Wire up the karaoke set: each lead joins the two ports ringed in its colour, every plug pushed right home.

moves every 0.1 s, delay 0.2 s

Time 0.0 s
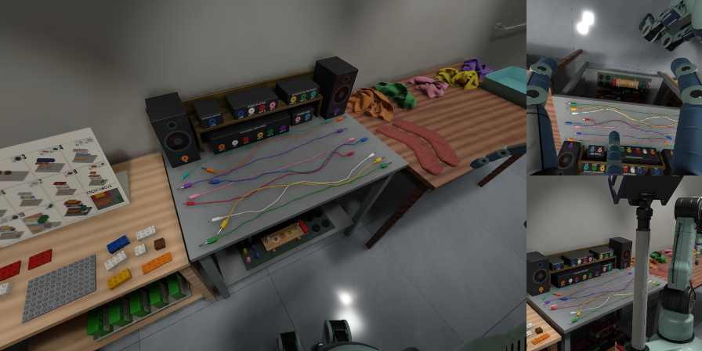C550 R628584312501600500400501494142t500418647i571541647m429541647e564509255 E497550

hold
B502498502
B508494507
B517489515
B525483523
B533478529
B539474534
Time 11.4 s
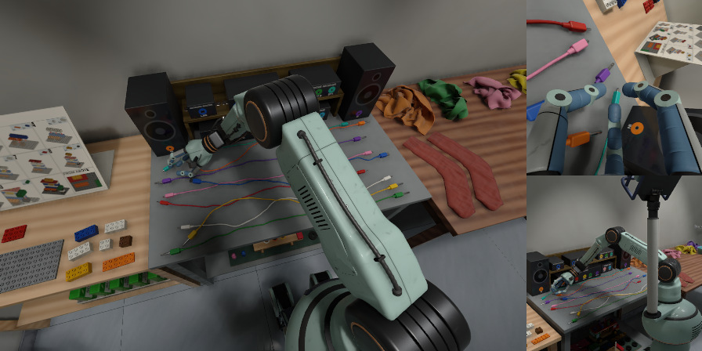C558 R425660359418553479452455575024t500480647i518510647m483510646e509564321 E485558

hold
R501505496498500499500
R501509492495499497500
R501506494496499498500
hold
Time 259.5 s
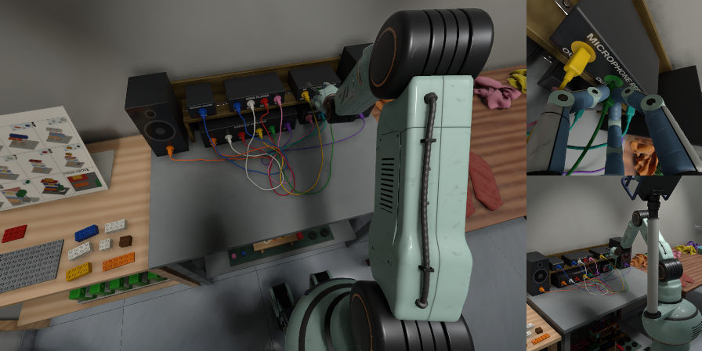C558 R558635429501546589587456521007t500485645i504502645m487508646e552539319 E485558

R499501507
R499501506
R499501506
hold
hold
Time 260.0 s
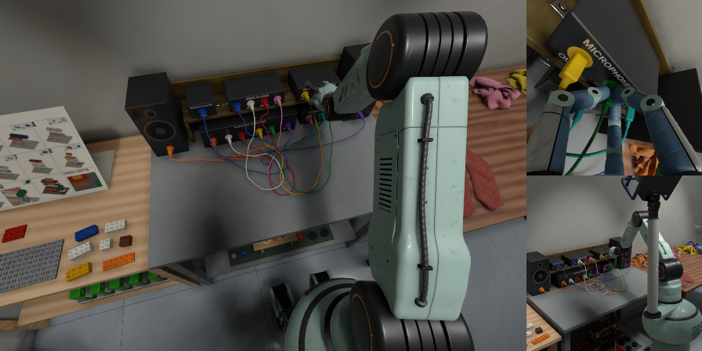C558 R558635431501546589587456521006t500485645i503501645m487508645e552540320 E485558

R500501502t500512494i485492489m517490489
R501500499t500506498i496498496m509495495
R501500498t500498501i509506501m499500500
R501500498t500495502i514508502m495502501
R501500498t500495501i515509502m494502501
R501500497t500495501i509505502
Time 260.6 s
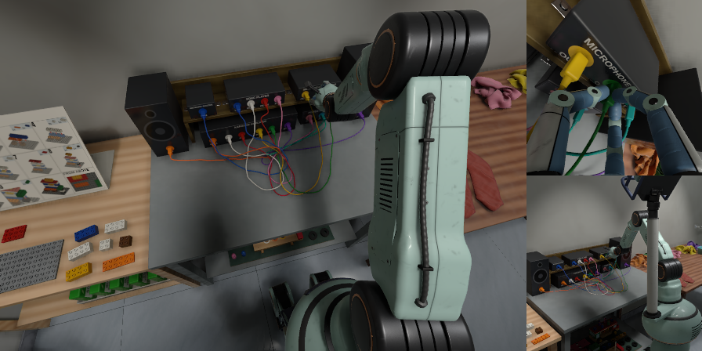C558 R558635429501546589587456521011t500483646i507504644m486509646e552540319 E485558

R501500498
Rm500501500
Rt500501500m501500500
Ri499500500
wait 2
R501496496
R502491491
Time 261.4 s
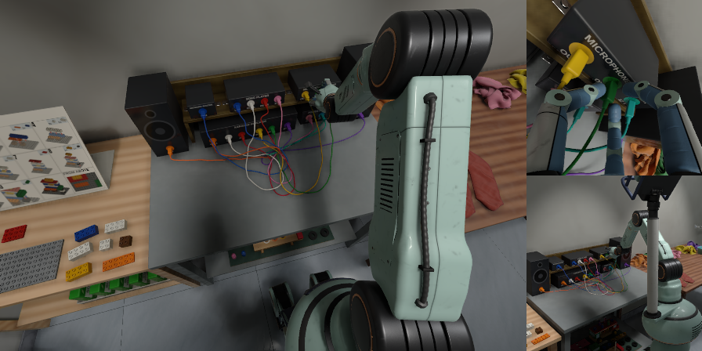C558 R558635429501546589587456521025t500479647i518510647m482511647e553539319 E485558

R504484486
R505479481
R505473478
R505469478
R505471480
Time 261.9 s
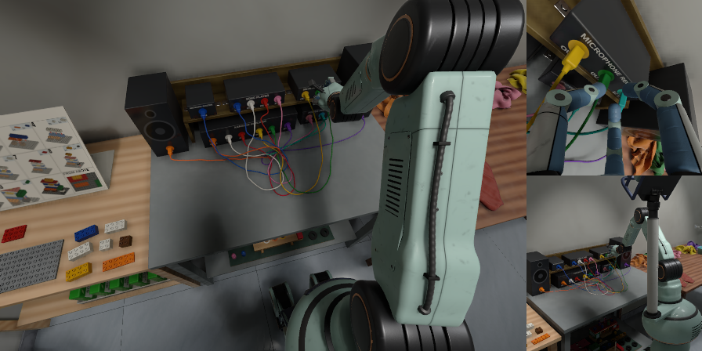C558 R560629423501546589587456521025t500479647i517510647m482511647e553533313 E485558

R505475484
R503482489
R502487492
R501493496
hold
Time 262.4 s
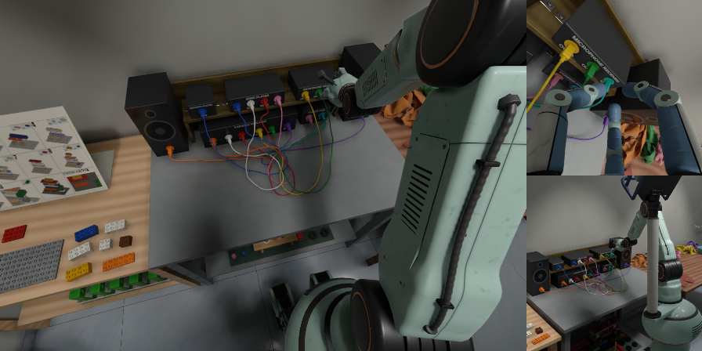C558 R563615413501546589587456521025t500479647i517510647m482511647e553521301 E485558

hold
hold
hold
hold
hold
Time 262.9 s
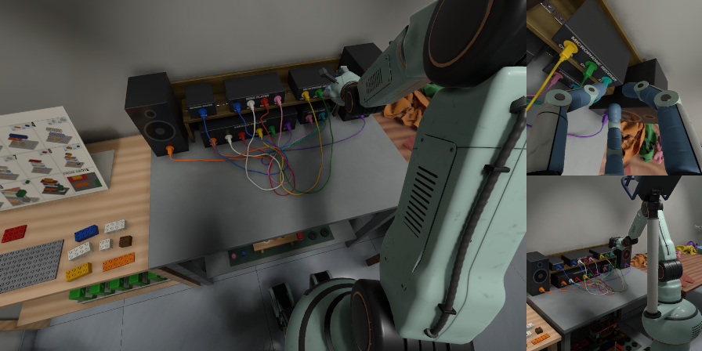C558 R563613412501546589587456521025t500479647i517510647m482511647e553520299 E485558

hold
hold
hold
hold
hold
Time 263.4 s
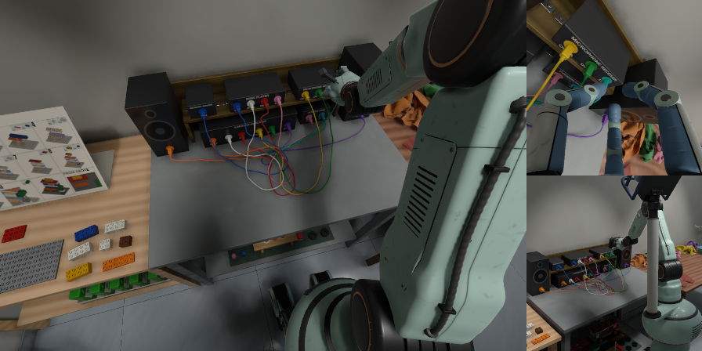C558 R563613412501546589587456521025t500479647i517510647m482511647e553520299 E485558

done
